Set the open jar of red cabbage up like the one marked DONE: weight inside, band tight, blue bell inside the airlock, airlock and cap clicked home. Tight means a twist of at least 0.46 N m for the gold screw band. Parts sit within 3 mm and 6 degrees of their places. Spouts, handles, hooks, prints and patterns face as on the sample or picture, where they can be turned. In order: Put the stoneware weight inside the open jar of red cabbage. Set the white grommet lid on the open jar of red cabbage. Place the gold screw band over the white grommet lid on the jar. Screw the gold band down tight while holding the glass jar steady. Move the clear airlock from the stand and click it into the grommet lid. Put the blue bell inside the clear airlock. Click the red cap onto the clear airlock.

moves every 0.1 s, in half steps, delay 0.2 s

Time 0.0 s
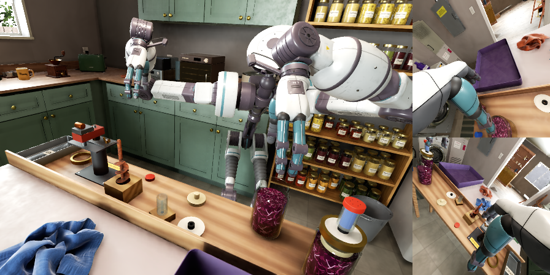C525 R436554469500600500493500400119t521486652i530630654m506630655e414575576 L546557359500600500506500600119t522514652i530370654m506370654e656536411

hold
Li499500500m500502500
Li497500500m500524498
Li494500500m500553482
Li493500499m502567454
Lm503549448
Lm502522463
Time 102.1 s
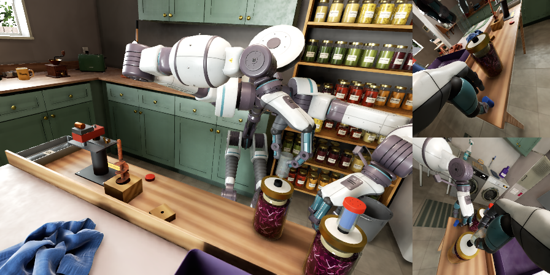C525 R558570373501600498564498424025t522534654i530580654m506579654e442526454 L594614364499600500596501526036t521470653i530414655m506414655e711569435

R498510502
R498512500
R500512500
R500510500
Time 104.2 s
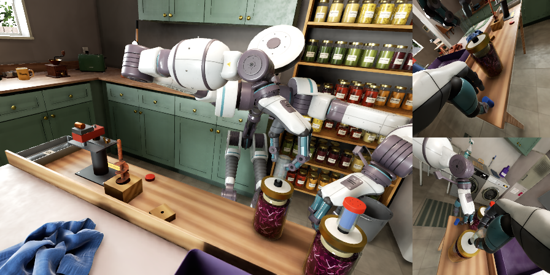C525 R557572374501600498565498424024t522535654i530580654m506579654e441527455 L594614364499600500596501526036t521470653i530414655m506414655e711569435

Rt501521494i500489497m501491497
Rt501523493i500488496m500490496
R500504500t501524493i500487496
hold
R500502502
R504500502
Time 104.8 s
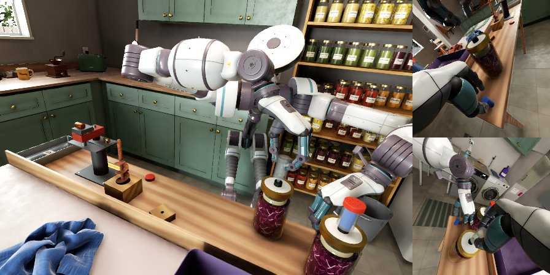C525 R557572374501600498564498424024t522535653i530580654m505578654e441527455 L594614364499600500596501526036t521470653i530414655m506414655e711569435

R504502500
R502500498t501521494i499489497m501491497
R502498496t500518495i499491497m501492497
R502502498t500517496i499492498
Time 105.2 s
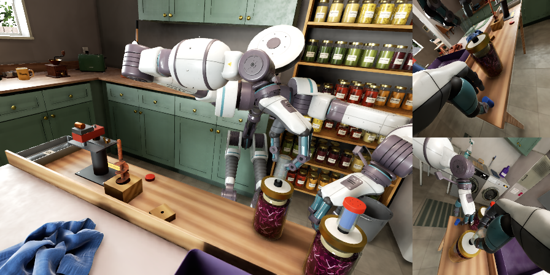C525 R558572374501600498564498424024t522535654i530580654m505578654e442527455 L594614364499600500596501526036t521470653i530414655m506414655e711569435

R502506500
R500508500
R498508500t501520494i500490497
Rt501522494i500489497m501491497
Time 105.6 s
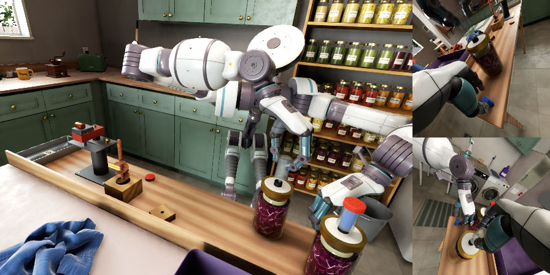C525 R558572374501600498564498424025t522534654i529580654m506579654e442527454 L594614364499600500596501526036t521470653i530414655m506414655e711569435

R500504496t501525492i500487496m501490496
Rt501524493
R500504496
R498502496
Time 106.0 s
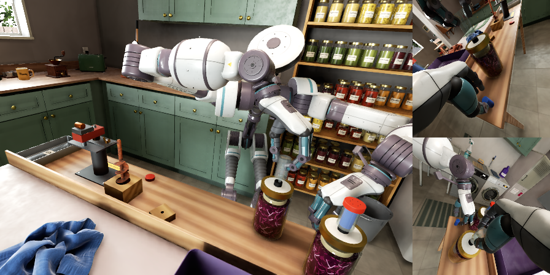C525 R558572374501600498564498424024t522535654i530580654m506579654e442527455 L594614364499600500596501526036t521470653i530414655m506414655e711569435

R498502498
R498502502
R496500502
hold
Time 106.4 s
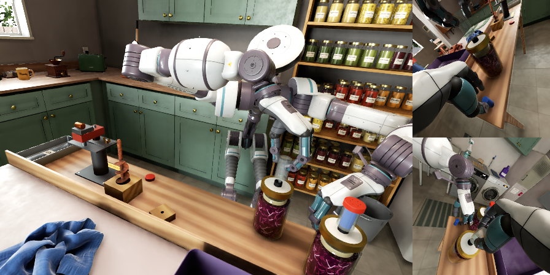C525 R558572373501600498565498424024t522535654i530580654m506579654e442527454 L594614364499600500596501526036t521470653i530414655m506414655e711569435

R500504498t500521494i499489497m500491497
R500506498t500517496i499492498m500492498
R500506498t500518495i499491498m500492497
R500508500t501521494i500490497m501491496
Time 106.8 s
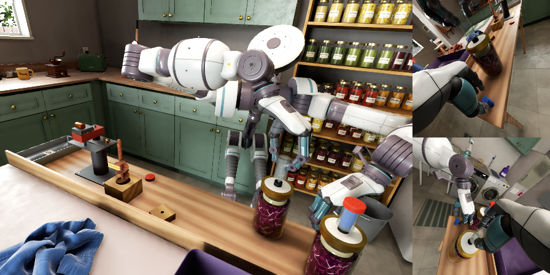C525 R557572373501600498565498424024t522535654i530580654m506579654e442527455 L594614364499600500596501526036t521470653i530414655m506414655e711569435

R500506500t501523493i500488496m501490496
R496504500t501524493i500487496
hold
hold
